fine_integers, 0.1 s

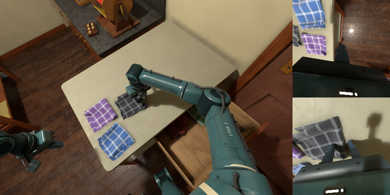R 524 -277 852, 0 4 -100, -5 -100 -4, 44. L 490 124 957, 0 -17 -99, 10 98 -17, 0. Base. Camera 209 -175 1505, 41 -17 -90, -56 -83 -9
52386,-27682,85237,-31003,824,4,4363,49004,12385,95662,1553,31211,-2631,0,0,0,0

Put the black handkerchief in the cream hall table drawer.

52386,-27683,84837,-30999,823,6,4363,49001,12391,95637,1553,31214,-2631,0,-12,4,-3
